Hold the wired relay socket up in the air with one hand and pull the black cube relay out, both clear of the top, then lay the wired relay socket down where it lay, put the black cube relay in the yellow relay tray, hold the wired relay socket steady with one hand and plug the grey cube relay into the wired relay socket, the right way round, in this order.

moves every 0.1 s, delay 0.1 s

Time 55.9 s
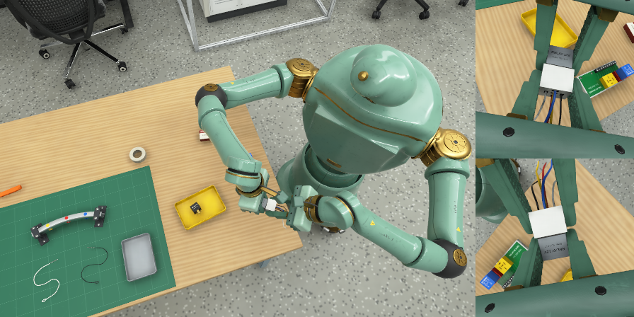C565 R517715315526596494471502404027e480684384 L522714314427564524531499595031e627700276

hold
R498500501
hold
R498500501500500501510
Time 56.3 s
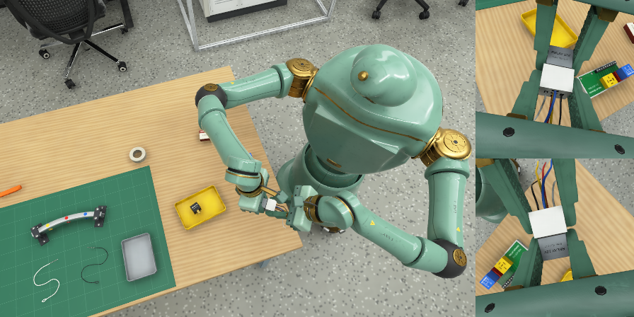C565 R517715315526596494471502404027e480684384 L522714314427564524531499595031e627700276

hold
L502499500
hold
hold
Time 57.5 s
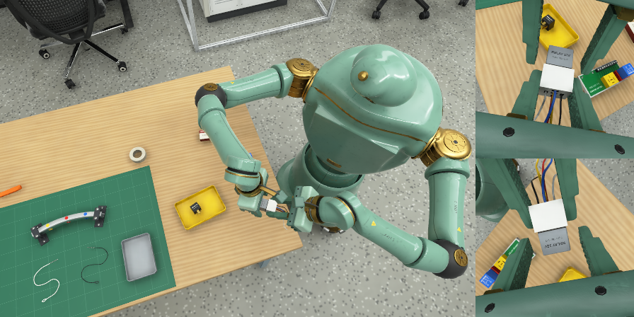C565 R516715316526596494470502405055e480684385 L523714314427564524530500595031e627700276

R493498503
R480496508
R470494517500503500503
R464492527500508500505
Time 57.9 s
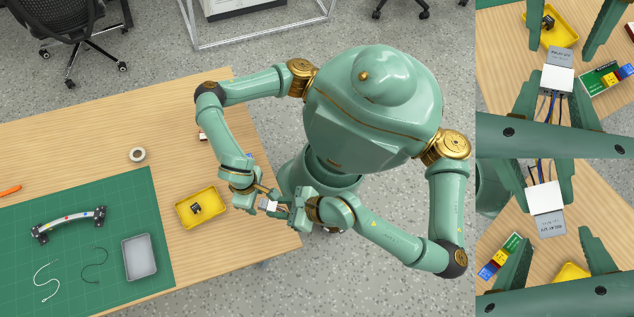C565 R511714318526596494470502405055e479684387 L523714314427564524530500595031e627700276

R463491534500513500500 L494500501500497500500
R465491538500515500500 L484502501500492500500
R465492539501516500500 L474504501500488500500
R465492539501516500505 L466506501499484501500
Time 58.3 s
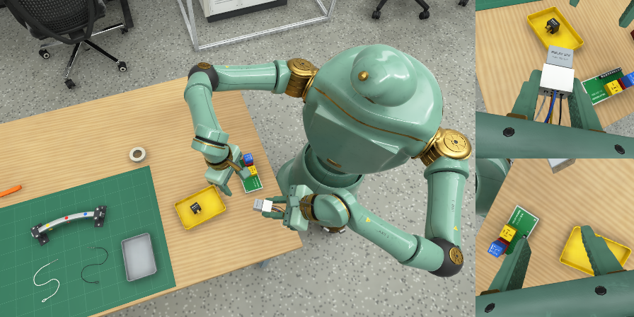C565 R493710334523596488449501414060e473683408 L516715314425564516521499598031e622699278

R466491540500516500500 L462507500499482501500
R465491540500516500500 L461506500499481501500
R470493535501514500500 L463508499499481501500
R477494526501511500500 L466511498499481501500
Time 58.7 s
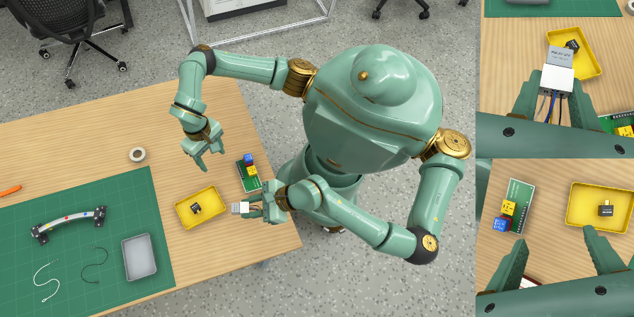C565 R478707350520596482431501428065e472684425 L499719313424564495493500600031e606696286

R487496515501507500500 L470515494500481501500
R495498507 L474520492500481501500
L479525489499481501500
R501500500 L483530486499481501500
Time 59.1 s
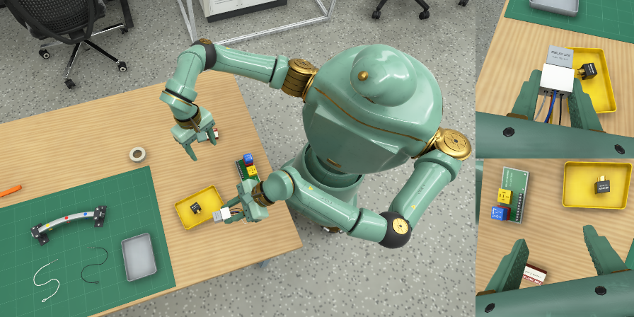C565 R474706354519596482427502432065e473685429 L488728309428564474466500594031e594698296

L486533485499481501500
L487535485499481501500
L488535486499484501500
L490534488500488501500
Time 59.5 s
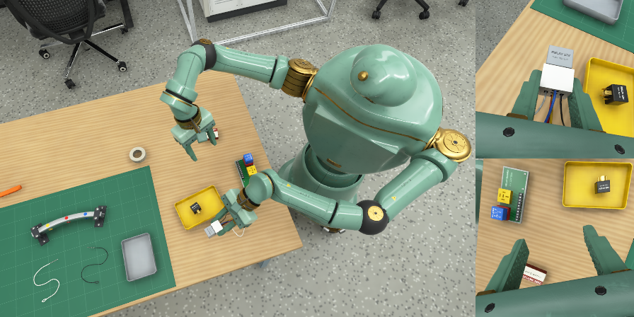C565 R474706354519596482427502432065e473685429 L482741304436564457444501583031e587704303

L494531492500492501500
L497526496
L498519499
L499511499
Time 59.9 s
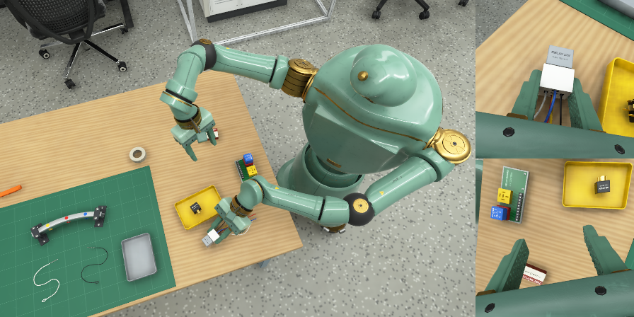C565 R474706354519596482427502432065e473685429 L479755300440563451437500577031e583712312

L500504500
L501501501
hold
hold
L501500500500500500510
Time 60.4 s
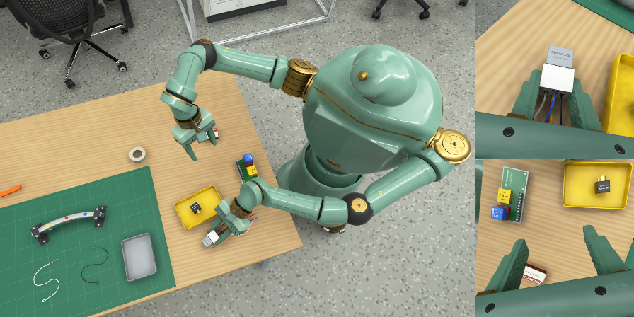C565 R474706354519596482427502432065e473685429 L479756300440563451437500577031e583713312

hold
hold
L500499501
L500499501500500500510
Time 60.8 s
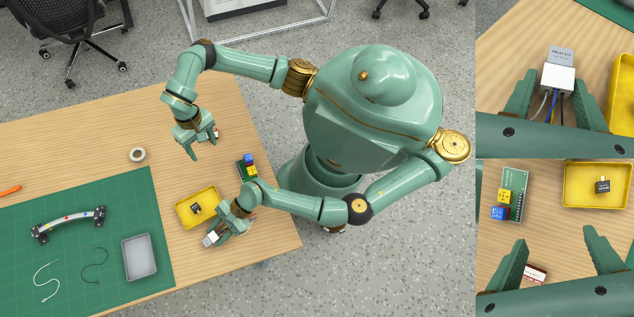C565 R474706354519596482427502432065e473685429 L479756300440563451437500577041e583713312

hold
L502497501
L505488504
L510478508e505486489
